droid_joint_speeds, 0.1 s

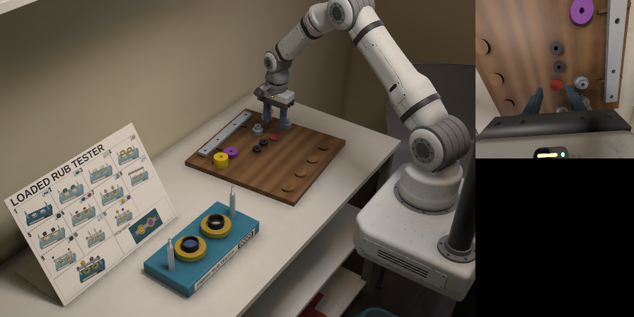R joints 17 50 89 0 41 -107, 637 -176 96, 0 0 -100, 100 0 0, 48. Torso joints 537. Base. Camera -287 1307 1203, 47 -66 -58, -81 -59 1

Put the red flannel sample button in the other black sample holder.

[0.02, 0.20, -0.08, 0.00, -0.12, -0.02, 0.57, 0.000, 0.000, 0.000, 0.00]
